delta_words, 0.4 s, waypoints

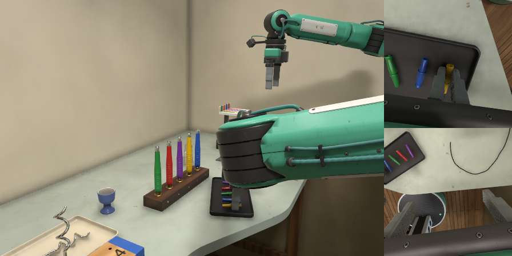R 285 94 1045, 0 100 0, 44 0 90, 110. L 129 418 782, -4 100 0, -9 0 -100, 10. Camera 1239, 0 24 97, 100 -1 0

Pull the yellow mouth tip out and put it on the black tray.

R right 0 tipaway 0 L right 1 tipaway 0 open 14
